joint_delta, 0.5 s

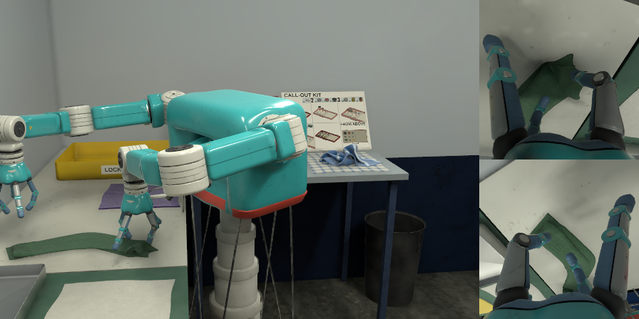R joints 82 34 -60 62 -98 97 49, 587 -175 110, 0 1 -100, -99 12 1, 37, tips 0 -25 123, 92 0 112, 0 25 123, -97 0 108. L joints 86 30 -81 113 -96 82 -142, 341 37 39, 0 0 -100, -48 88 0, 50, tips 0 32 123, 92 0 112, 0 -32 123, -95 0 110. Torso joints 379. Base. Camera 829 1154 573, -57 -78 -26, -81 59 0

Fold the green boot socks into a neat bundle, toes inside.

R500500500500500500500499t500500500i504500496m500500500r500500500 L487497487496482490499499t500500500i504500496m500500500r498500498 B500500500
